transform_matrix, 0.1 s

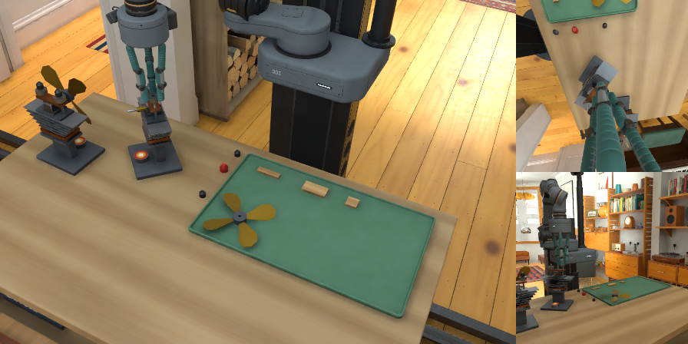R 433 -206 221, 0 1 -100, 82 58 0, 25. Base. Camera 1233 449 899, -67 -32 -67, -45 89 3
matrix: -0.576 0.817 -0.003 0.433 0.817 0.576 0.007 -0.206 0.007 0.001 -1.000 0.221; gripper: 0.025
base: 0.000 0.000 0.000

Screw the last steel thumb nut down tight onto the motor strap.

matrix: -0.576 0.818 -0.002 0.433 0.818 0.576 0.007 -0.206 0.007 0.002 -1.000 0.216; gripper: 0.020
